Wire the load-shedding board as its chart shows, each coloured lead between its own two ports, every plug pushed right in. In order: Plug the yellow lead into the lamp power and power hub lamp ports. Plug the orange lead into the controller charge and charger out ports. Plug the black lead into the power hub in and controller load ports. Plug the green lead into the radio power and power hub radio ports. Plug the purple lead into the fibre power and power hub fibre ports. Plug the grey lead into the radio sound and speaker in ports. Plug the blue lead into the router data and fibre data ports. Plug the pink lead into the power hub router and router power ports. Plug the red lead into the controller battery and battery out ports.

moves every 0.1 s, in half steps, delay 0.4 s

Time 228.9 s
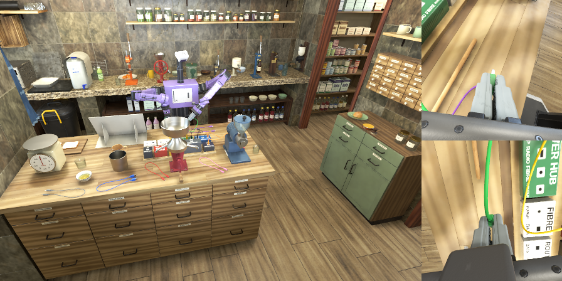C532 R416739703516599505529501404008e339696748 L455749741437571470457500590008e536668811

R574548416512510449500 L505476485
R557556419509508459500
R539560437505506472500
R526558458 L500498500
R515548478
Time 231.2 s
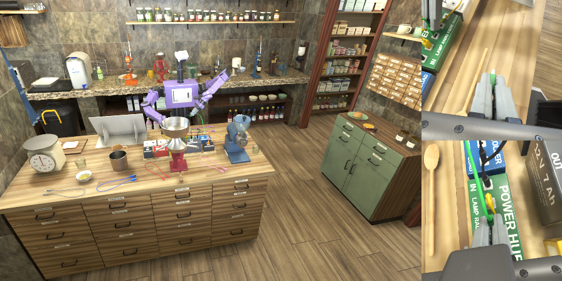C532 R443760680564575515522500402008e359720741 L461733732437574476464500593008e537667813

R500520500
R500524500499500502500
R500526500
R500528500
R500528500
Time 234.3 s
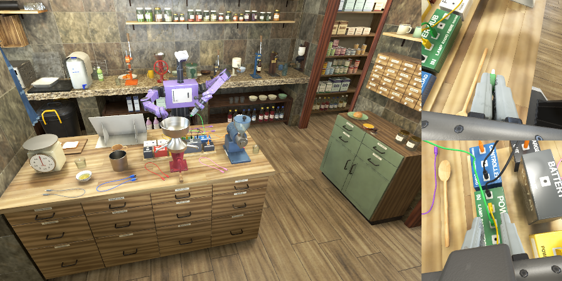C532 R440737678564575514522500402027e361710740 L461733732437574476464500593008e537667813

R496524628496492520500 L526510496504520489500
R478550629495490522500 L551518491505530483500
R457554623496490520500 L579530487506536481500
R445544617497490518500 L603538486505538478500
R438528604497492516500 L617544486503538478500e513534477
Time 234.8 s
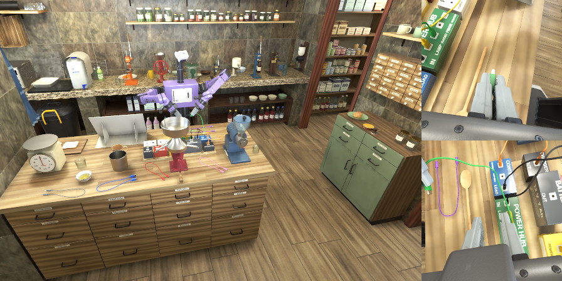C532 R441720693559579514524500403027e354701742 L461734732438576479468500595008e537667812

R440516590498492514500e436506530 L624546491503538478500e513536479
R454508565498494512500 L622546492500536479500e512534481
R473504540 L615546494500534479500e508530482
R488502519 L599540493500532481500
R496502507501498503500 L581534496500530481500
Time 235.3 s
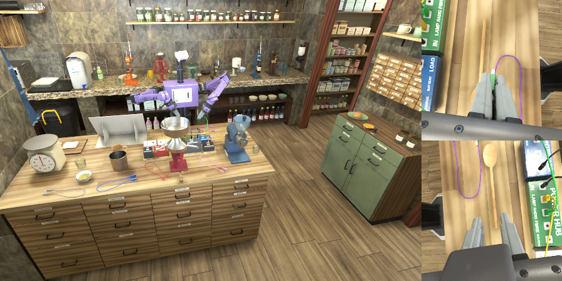C532 R432728717548587514529499404027e337703748 L479740729446584495492500600008e538672808

L555522498498522485500
hold
hold
hold
hold
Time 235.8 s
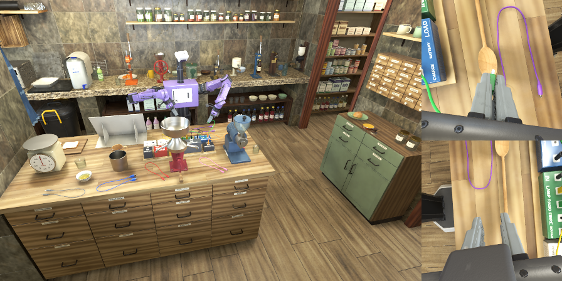C532 R428729723544589514531500405027e331703751 L499748728456590506513500599008e539678804

hold
B500500496
L500500500 B500500488
B500500477
R496500501 L496500499500502500500 B500500466
B500500455
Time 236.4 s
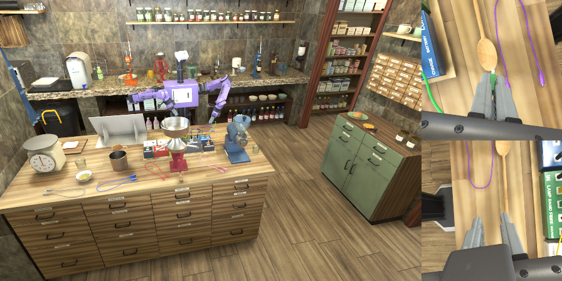C532 R428729724544589515531500405027e331703751 L502749728461592508519500598008e539678803

B500500446
R496500499 L496500499 B500500438
B500500432
R497500501 B500500427
R497500501 B500500423
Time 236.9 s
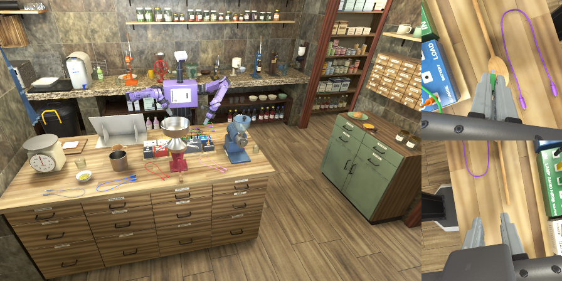C532 R413729724545589509520500402027e322703761 L488749719462591512531500595008e534678792

B500500421
B500500421
B500500422
B499500424
B499500428
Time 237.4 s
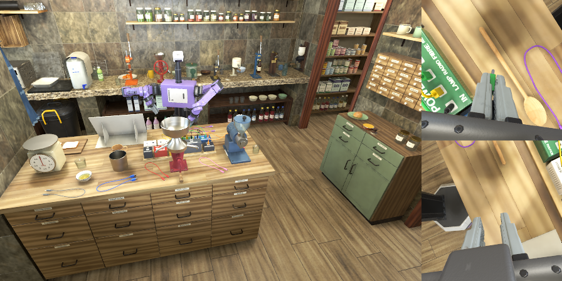C532 R381729731546589497493500400027e304703790 L452750706466591522555500583008e517678765

B500500434
B500500441
B500500449
B500500458
R503498499 B500500469
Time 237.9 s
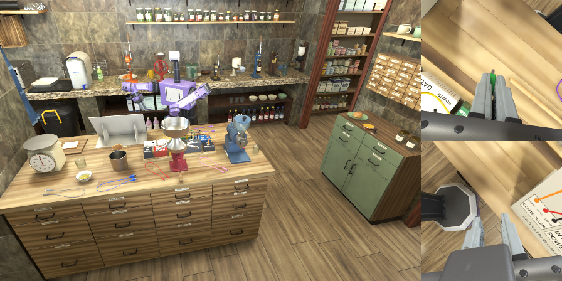C532 R351729748543589484465500406027e293703826 L412749704474592531576500565008e490678742

L504498499 B500500480
B500500491
R505500497 L505500497
hold
hold
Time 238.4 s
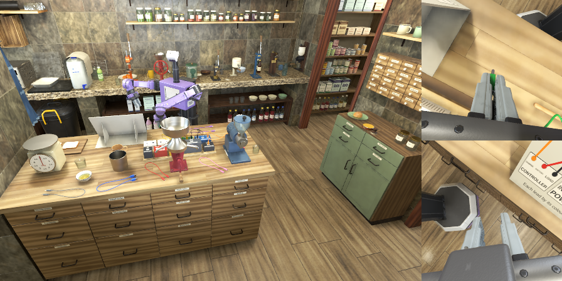C532 R336729761540589477451500413027e292703850 L390749708479592535586500552008e471678732

hold
hold
hold
hold
L500494494493516496500
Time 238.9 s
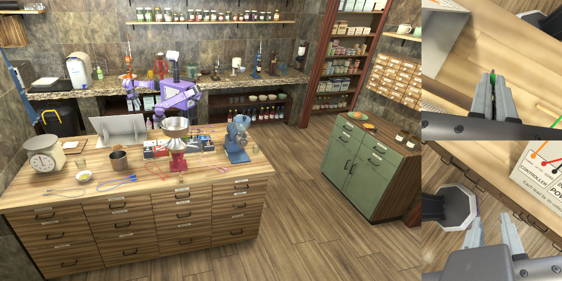C532 R336729761540589477450500413027e293703852 L389749708480591535586500551008e470678731

L500486485485532493500
L501472471476548490500
L501462456472558489500
L503456444467564492500
L508454435466566494500e471494506
L512456428465566498500e485498502
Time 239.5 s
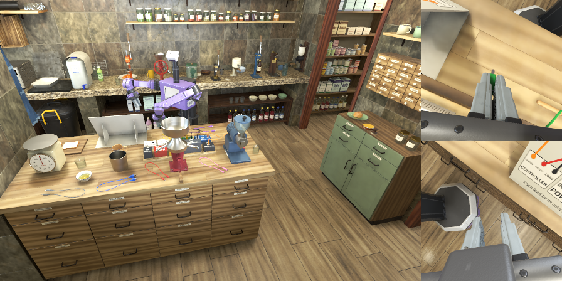C532 R336729761540589477450500413027e293703852 L389749707483593533589500545008e468677731

L513458424465564499500e498502499
L517464419464564501500
L519470418465564506500
L522476417468564509500
L524482415469564513500
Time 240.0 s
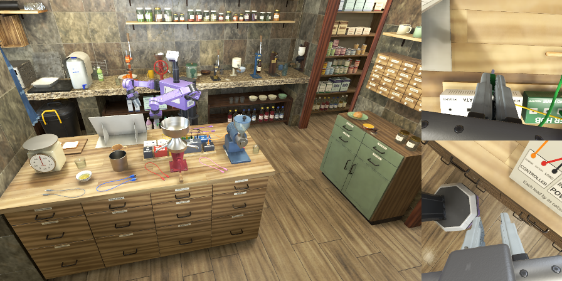C532 R336729761540589477450500413027e293703852 L390740696499599516600501503008e461675733

L529488413470564516500
L532494411469562518500
L534500412473562521500e564546484
L533504414474562523500e562554484
L535512415477562526500
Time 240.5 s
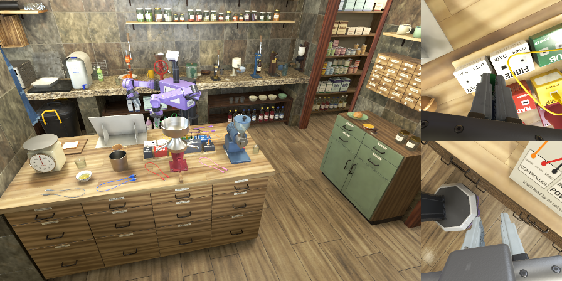C532 R336729761540589477450500413027e293703852 L394734680496600493591501458008e465677731

L537518415479562527500
L540528418480562529500
L542538425483560528500
L538542439486548525500
L531542453490534518500
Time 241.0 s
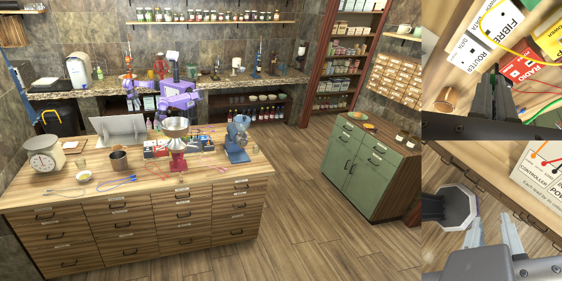C532 R336729761540589477450500413027e293703852 L400734662475595481564501423008e476686728

L524540463493524515500
L520538471496520511500
L513534477
L509528486499508504500
L505524491
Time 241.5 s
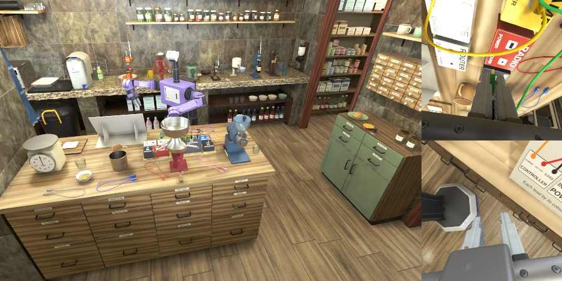C532 R336729761540589477450500413027e293703852 L408742648452587485531500405008e481698726

L504520495
L502518494
L502520494
L502524494
L501524496
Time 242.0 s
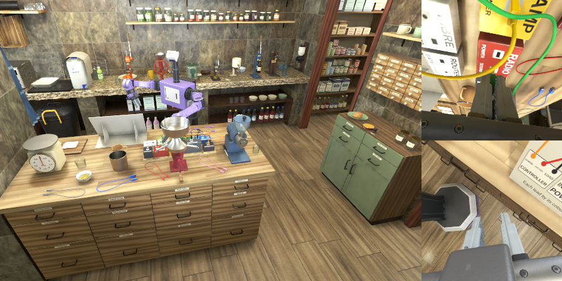C532 R336729761540589477450500413027e293703852 L411748643447584488522500402008e478703724

L501518498
L500510500
hold
hold
hold
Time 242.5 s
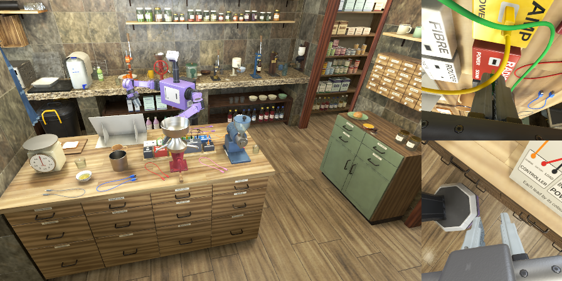C532 R336729761540589477450500413027e293703852 L411753642447584488521500402008e477704724

L500502500
L500506500
L500510500
L500512500
L500514500
L500514500
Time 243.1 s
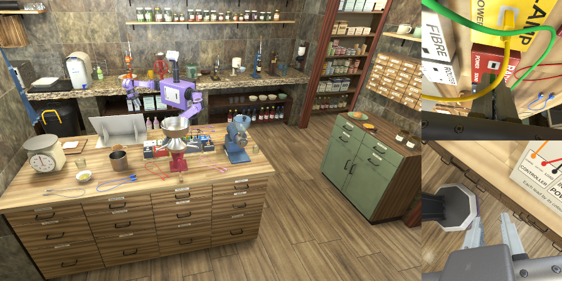C532 R336729761540589477450500413027e293703852 L411754642447584488521500402008e477705724

L500516500
L500516500
L500516500
L502518501
L502522501
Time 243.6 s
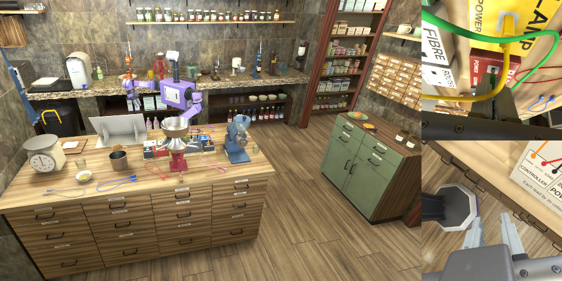C532 R336729761540589477450500413027e293703852 L411757642447584488521500402008e477706724

L500526500
L500528500
L500530500
L500526500
hold
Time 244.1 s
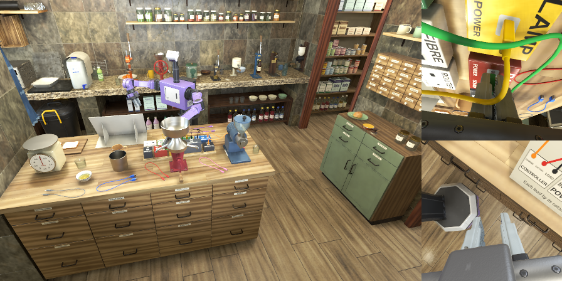C532 R336729762540589477450500413027e293703852 L411758642446583488522499402008e477707724

L500528500
L499504497503500499500
hold
hold
L499506497501500498500
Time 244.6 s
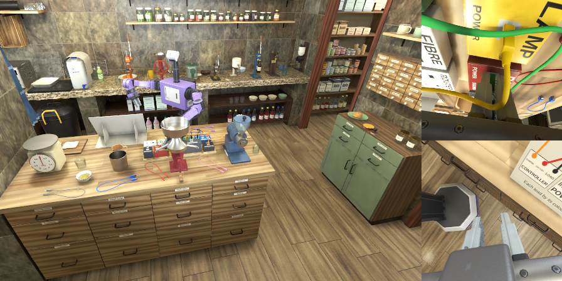C532 R336728762540589477450500413027e292703852 L411759642445583487522499402008e477707724

hold
hold
L499502497500500500500
hold
hold
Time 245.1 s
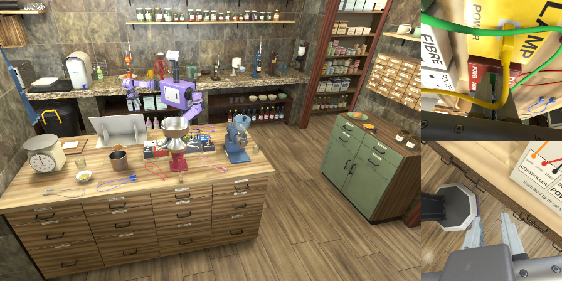C532 R336729762540589477450500413027e293703852 L411759642446583488522500402008e477707724

hold
L499502497500500500519
hold
L500500500
hold
R499500502500500500511 L501496503
L503492503501500498500
R500500500 L503488503
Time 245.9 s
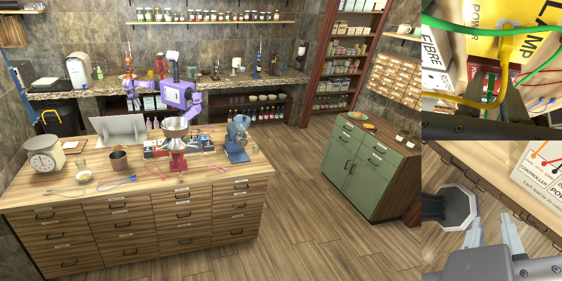C532 R336729761540589477450500413027e293703852 L411760641446583488522500402027e477707724

L503484503
L505478504501500498500
L507468504
L508458507
L508454507
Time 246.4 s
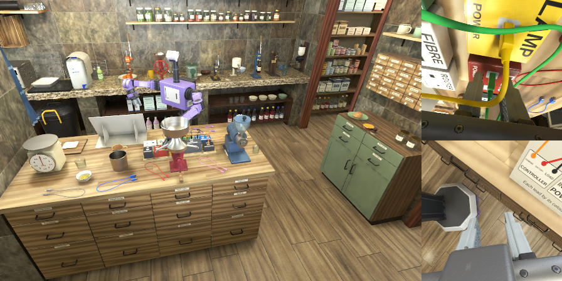C532 R336729761540589477450500413038e293703852 L411759642446583488522500402027e477706724

R502500501499496502500 L508450509
R506498500498490506500 L506444514
R509494499498484508500 L505436518
R511492497497482510500 L505432523
R518490497496476513500 L497430529500504500500
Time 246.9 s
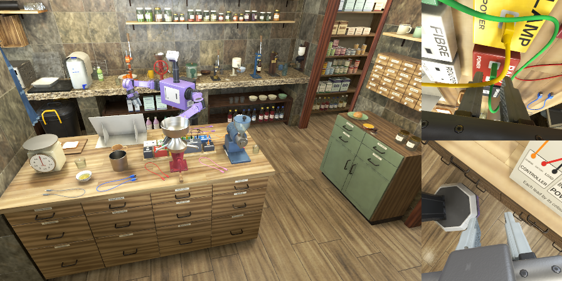C532 R336729761540589477450500413038e293703852 L413752643447584488522500402027e479703724

R529484494492464518500 L473428546497512497500
R542480494490452524500 L446432565495522494511e502474507
R548482494491444529500 L424448581493530489500
R547488496490440531500 L416466593492536487500
R545496497490436532500 L420484601492540485500
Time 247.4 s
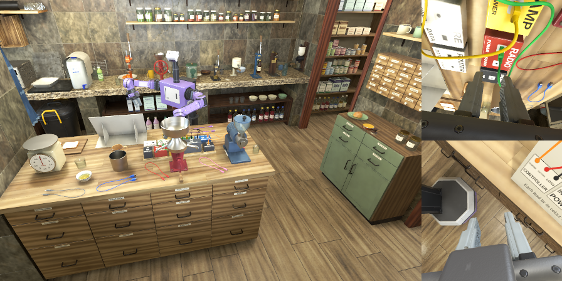C532 R338728761538590479457497410038e293701849 L414741646447584488522500402027e483698726

R537506501490434532500 L431498608493540483500
R532516506492434531500 L443510614493540481500
R522528509494434532500 L459522619495538477500e501490504
R513536512495434530500 L480534619496536474500
R502546515495436530500 L503548616496532472500
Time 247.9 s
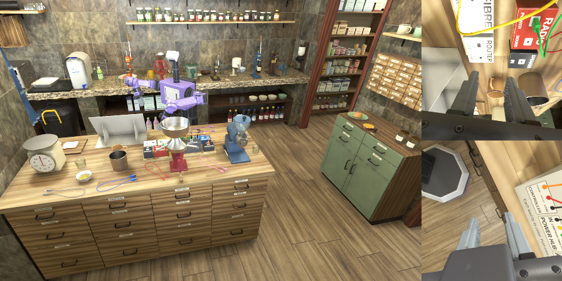C532 R346725760527595485493487401038e297694841 L402730660450586493504495400038e483692727

R493552517495438528500 L532560606499526468500
R486558519497440529500 L555568593499520468500
R479558521499444525500 L574568573503512470500
R478552518499450523500 L584562553504504474500e549518511
R479542514500456519500 L584552533505498478500e549522511
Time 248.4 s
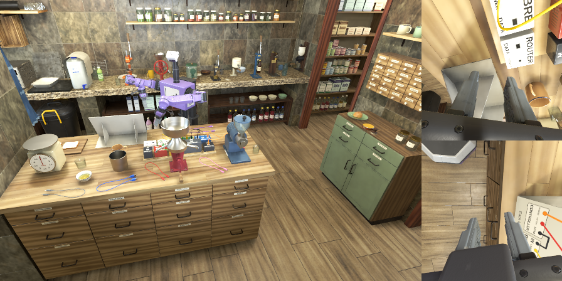C532 R351731762510599490546486412038e301689837 L392734686465594501474492404038e483690729

R484530512501464517500 L572538518505494485500
R489518507501476511500 L548524507
L525510501502496494500
hold
hold
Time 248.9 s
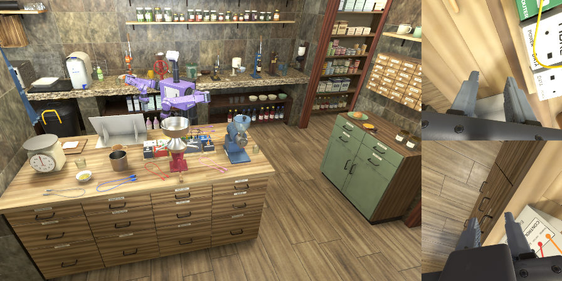C532 R348742765496599490577496437038e300689838 L406747700484599504466498406038e492691731

hold
hold
B500500504
B500500512
B500500524
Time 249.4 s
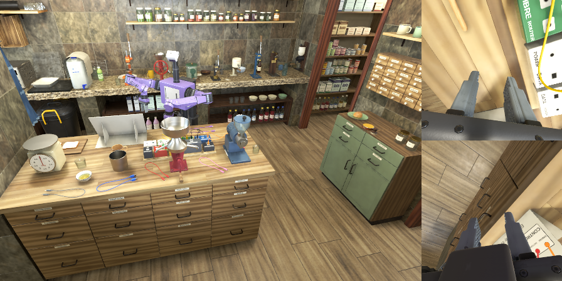C532 R346744766493599489584500445038e300689839 L412750701488599505468500405038e495693732

B500500535
R503498497 L504502499 B500500545
B500500554
L504500501 B500500562
R502500501 B500500568
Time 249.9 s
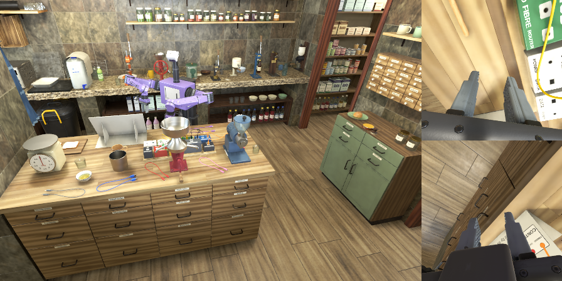C532 R349744763493599489586500448038e300689835 L417750701488599504471501404038e499693734

R502500501 L504498501 B500500573
B500500577
B500500579
B500500580
B500500579
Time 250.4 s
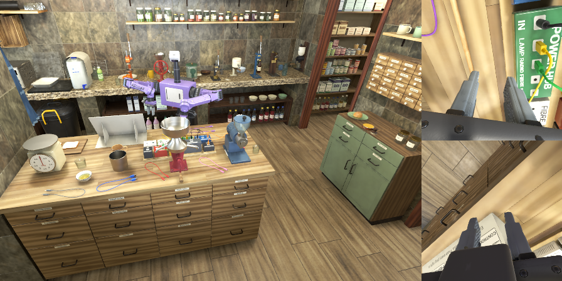C532 R368744749496599488594500467038e305689809 L447750702488599502492501400038e520693752

B500500576
B500500571
B500500565
L498500499 B500500558
B500500549
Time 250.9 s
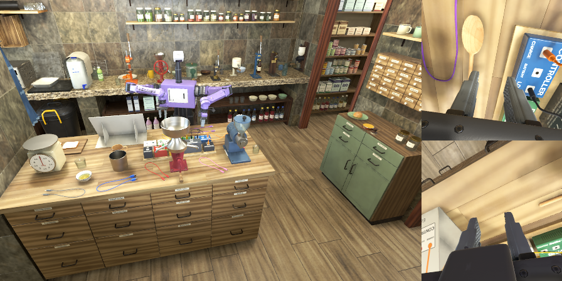C532 R398744737499599487600500496038e321689775 L488750715487599498521501402038e543693785

B500500539
L496500499 B500500529
R496500499 B500500519
hold
R496500501 L496500499
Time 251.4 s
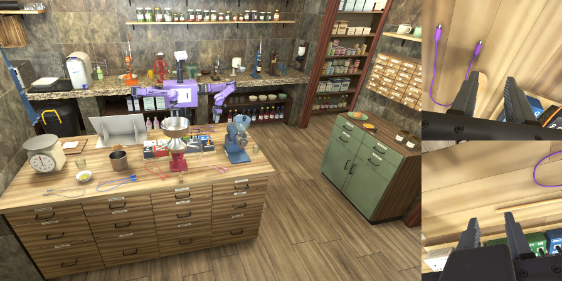C532 R424744734502599487598500519038e340689753 L516750734488599495544501410038e554693814

hold
hold
R500500500
hold
hold
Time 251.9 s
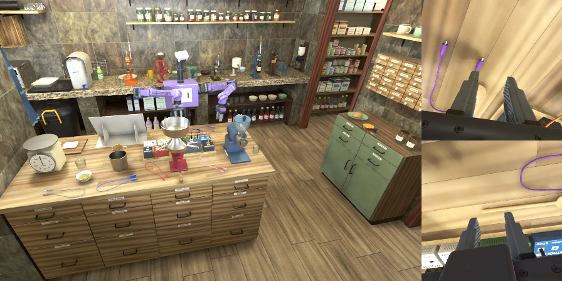C532 R431744734503599488597500525038e345689748 L523750740489599494549501413038e555693822

hold
R508508496497484495500
R517518493497466491500
R535530496495450484500
R551538503493440481500
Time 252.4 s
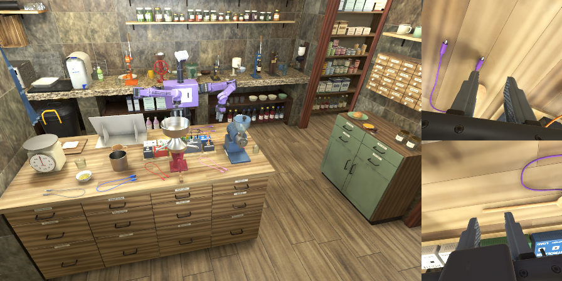C532 R430744734503599488597500525038e345689748 L522750739489599494549501413038e555693822

R567544513493436477500
R577544522491434476500
R583542530489436474500
R587540536487438473500
R590536541487440473500
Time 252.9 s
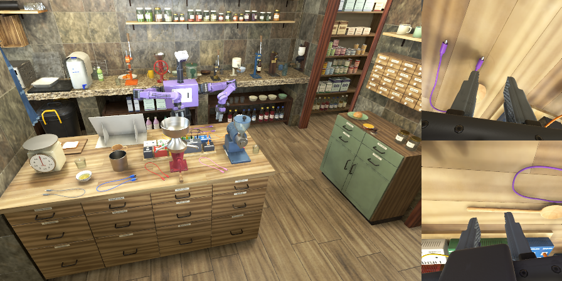C532 R436749733515598487586494551038e344692747 L522750739489599494549501413038e555693822

R593534544488442471500
R595528546488444471500
R595526551489446469500
R597520553487448469500
R596518555485450466500
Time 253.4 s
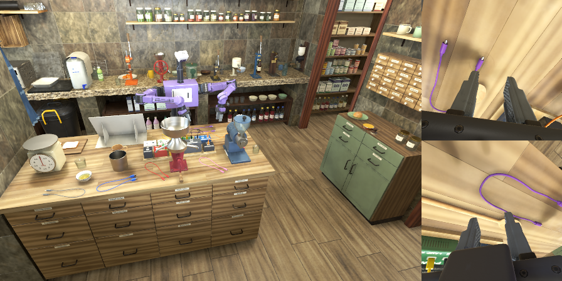C532 R451756739534594490557487581038e348701744 L522750739489599494549501413038e555693822

R595512557484450464500
R593508556485450462500
R592502556483452459500
R586502552483456459500
R574514538487468469500e537554503
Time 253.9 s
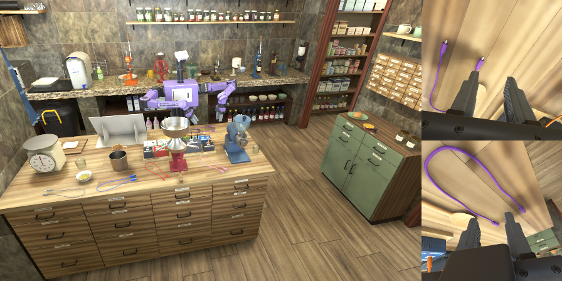C532 R472762750556583501517488598038e357710741 L522750739489599494549501413038e555693822

R557526524
R536534511497492491500
R522532505
hold
R502510501
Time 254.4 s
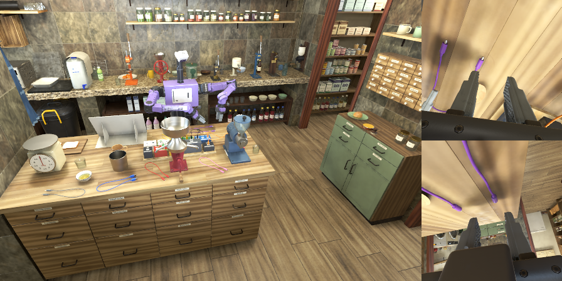C532 R490764760573567512485499599038e366720741 L522750739489599494549501413038e555693822

R500504500
hold
hold
hold
R517508505500500492490
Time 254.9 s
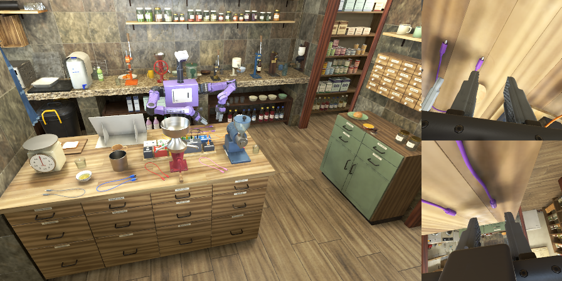C532 R493769760574566513483500599038e370724741 L522750739489599494549501413038e555693822

R533518508503500484500
R543526511503500482500
R543528511503502484500
R536524511502502486500
R531522510502500488500
R525522508
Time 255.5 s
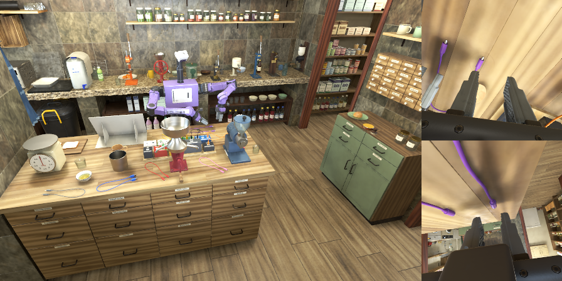C532 R495770761576564513483500599028e371727742 L522750739489599494549501413038e555693822

R520522504
R514520502
R510518501
R504512501
R502508501
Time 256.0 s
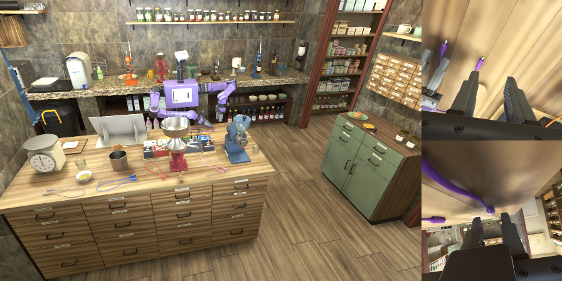C532 R503775763582555514483500599028e375734744 L522750739489599494549501413038e555693822

hold
R500502500500502500472
hold
hold
hold
